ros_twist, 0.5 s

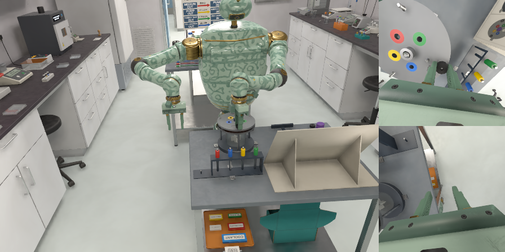R 481 -348 146, 20 0 -98, 0 -100 0, 50. L 535 -55 159, 0 0 -100, 98 18 1, 25. Base. Camera 1685 -284 821, -87 0 -49, 4 100 -7

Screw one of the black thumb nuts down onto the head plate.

right_twist: {linear: {x: 0.000, y: 0.000, z: 0.000}, angular: {x: 0.00, y: 0.00, z: 0.00}}
right_gripper: {position: 0.050}
left_twist: {linear: {x: -0.001, y: 0.001, z: -0.001}, angular: {x: 0.00, y: 0.02, z: 0.22}}
left_gripper: {position: 0.038}
cmd_vel: {linear: {x: 0.000, y: 0.000}, angular: {z: 0.000}}
